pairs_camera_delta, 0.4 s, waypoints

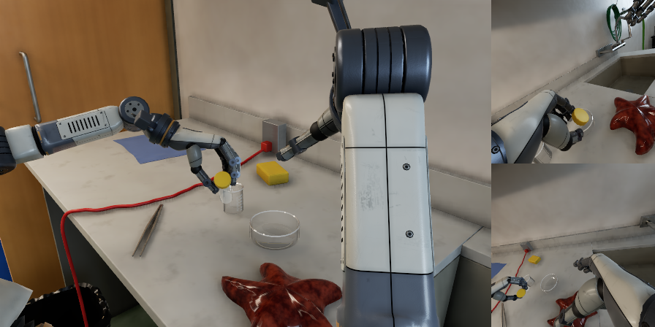R 99 -19 490, -41 37 83, 87 -12 48, 96, tips 15 -12 123, 21 106 124, 4 106 125, -13 107 122, -28 104 102. L -46 39 786, 40 91 11, -91 41 -11, 22, tips 16 -28 124, 20 -65 125, 4 -65 125, -12 -60 121, -28 -60 109. Camera 486, -1 -92 -38

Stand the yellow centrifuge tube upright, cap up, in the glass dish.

L: position x=+39 y=-15 z=+5 rotation rx=-13.5 ry=-8.2 rz=-7.4 grip=-14 thumb thumb_x=-1 thumb_y=-20 thumb_z=-6 index index_x=-1 index_y=+12 index_z=-4 middle middle_x=+0 middle_y=+6 middle_z=-2 ring ring_x=+0 ring_y=+1 ring_z=+0 little little_x=+0 little_y=+0 little_z=+0
